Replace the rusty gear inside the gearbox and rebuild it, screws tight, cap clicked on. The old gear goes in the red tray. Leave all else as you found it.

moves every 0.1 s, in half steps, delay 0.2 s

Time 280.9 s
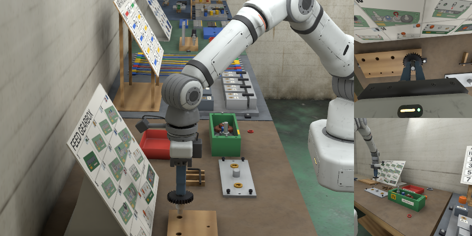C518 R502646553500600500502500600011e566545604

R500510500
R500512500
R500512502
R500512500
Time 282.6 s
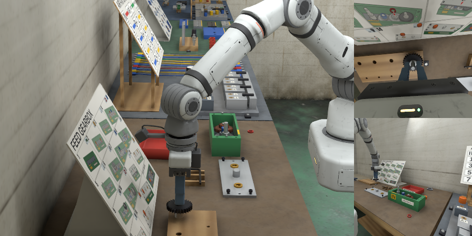C518 R501651552500600500503500600022e565547603

R500488502
R500476502
R502468500
R502466500500500500522
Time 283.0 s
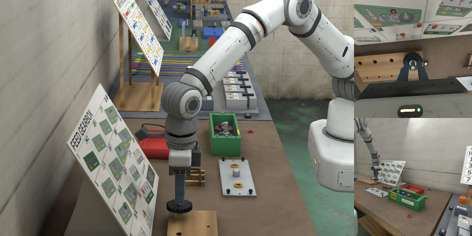C518 R501649553500600500503500600022e565546604

R502468504
R504472516500504500500
R510478538500508500500
R515480560500512500500
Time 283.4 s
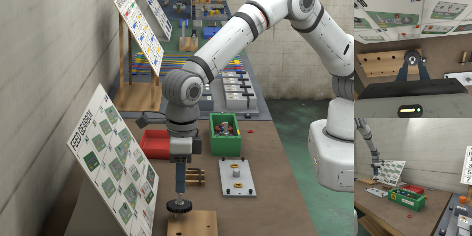C518 R502642554500600500505500600036e568543606

R523484582500514500500
R527488598500514500500
R529490606500514498500
R529490606500514498500
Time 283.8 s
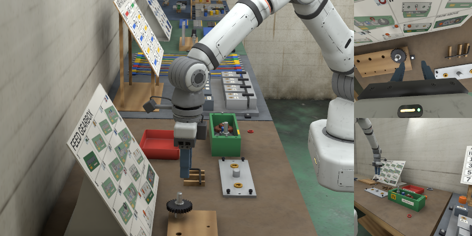C518 R507639571499600500514501599044e573532616

R529490606502514500500
R529492606502514500500
R529492606500516500500
R527494606500516500500
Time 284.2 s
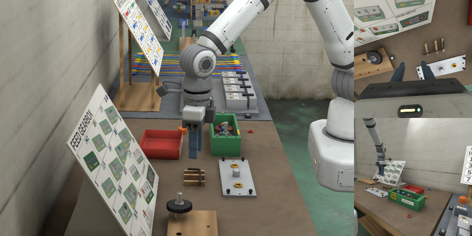C518 R513637594500600499525501597044e579523629

R529494606502514500500
R529494606502514498500
R529494606502514498500
R527494608502514500500
